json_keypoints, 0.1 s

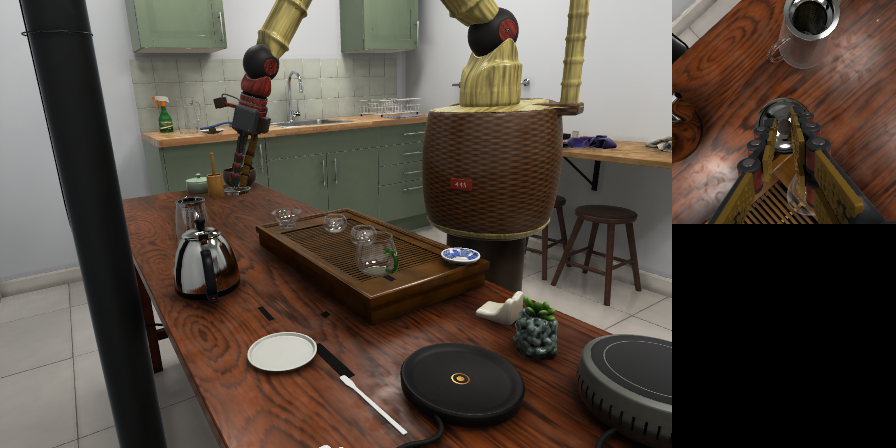R 600 -416 939, 15 -27 -95, -87 -49 0, 15. Base. Camera 1308 469 1144, -74 -60 -29, -62 78 -4
{"arm": {"points": [581.9, -383.8, 1052.9, 615.5, -407.7, 938.8, 584.5, -425.1, 938.9]}, "base": [0.0, 0.0, 0.000]}

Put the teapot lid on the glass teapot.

{"arm": {"points": [602.5, -435.6, 1054.3, 628.1, -467.2, 940.5, 600.2, -477.0, 940.7]}, "base": [-0.1, 0.0, 0.000]}
